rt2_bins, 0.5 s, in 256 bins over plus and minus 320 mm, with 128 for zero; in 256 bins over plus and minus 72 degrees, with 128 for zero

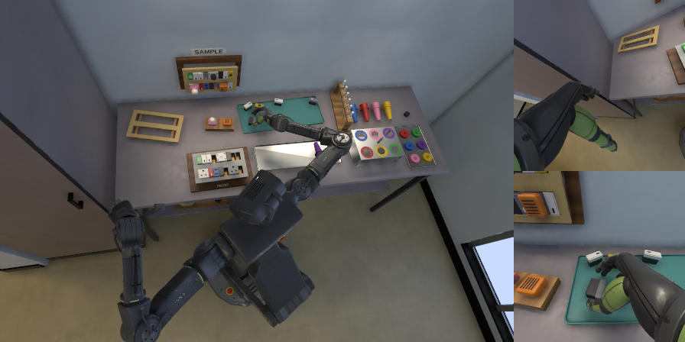R 510 -392 43, 44 40 -81, 71 -70 4, 57, tips 15 11 125, 23 83 126, 7 83 125, -10 41 66, -22 39 59. L 302 357 306, 0 0 -100, -100 0 0, 96, tips 15 12 123, 21 -106 124, 4 -106 125, -13 -107 122, -28 -104 102. Base. Camera -131 301 1377, 26 -35 -90, -63 -77 11

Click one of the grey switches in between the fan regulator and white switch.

0 128 128 120 128 128 128 103 128 128 128 128 128 128 128 128 128 128 128 128 128 128 128 128 128 128 128 128 128 0 128 128 128 128 128 128 128 128 128 128 128 128 128 128 128 128 128 128
